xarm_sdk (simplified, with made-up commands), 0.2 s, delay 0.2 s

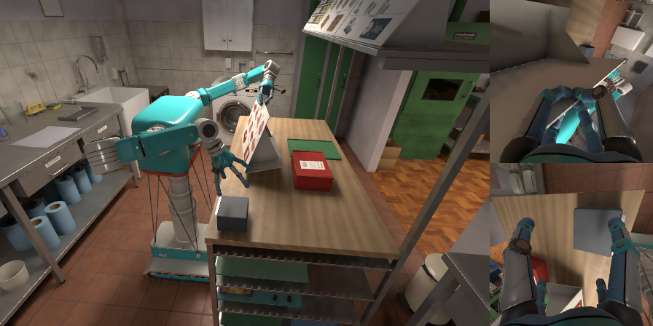R 389 -435 195, 43 1 -90, -64 71 -30, 126, tips 0 -73 123, 73 0 123, 0 72 123, -73 0 123. L 472 54 328, -16 -74 -66, 84 -45 31, 3, tips 0 10 121, 8 0 123, 0 -7 122, -5 0 122. Base. Camera 472 -1117 688, -6 85 -52, 100 9 3
right.set_servo_cartesian([389.0, -435.2, 194.8, -161.5, 18.2, -132.0])
right.set_gripper_position(850)
right.move_thumb(0.0, -72.9, 123.1)
right.move_index(72.9, 0.0, 123.2)
right.move_middle(0.0, 72.4, 123.1)
right.move_ring(-72.8, 0.0, 123.1)
left.set_servo_cartesian([471.6, 53.7, 327.6, 155.0, 43.6, 43.7])
left.set_gripper_position(22)
left.move_thumb(0.0, 9.8, 120.6)
left.move_index(7.7, 0.0, 122.9)
left.move_middle(0.0, -6.9, 122.2)
left.move_ring(-5.2, 0.0, 122.1)
base.move(0.0, 0.0, 0.0)

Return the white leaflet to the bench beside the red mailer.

right.set_servo_cartesian([388.9, -435.0, 194.9, -161.4, 18.3, -131.9])
right.move_thumb(0.0, -72.6, 122.8)
right.move_index(72.7, 0.0, 123.6)
right.move_middle(0.0, 72.4, 122.9)
right.move_ring(-73.4, 0.0, 122.3)
left.set_servo_cartesian([487.4, -30.1, 316.7, 155.2, 43.6, 39.5])
left.set_gripper_position(0)
left.move_thumb(0.0, -3.3, 112.4)
left.move_index(-27.3, -5.0, 90.0)
left.move_middle(1.0, 26.1, 91.2)
left.move_ring(27.8, -4.0, 90.1)
base.move(-0.1, 0.0, 0.0)
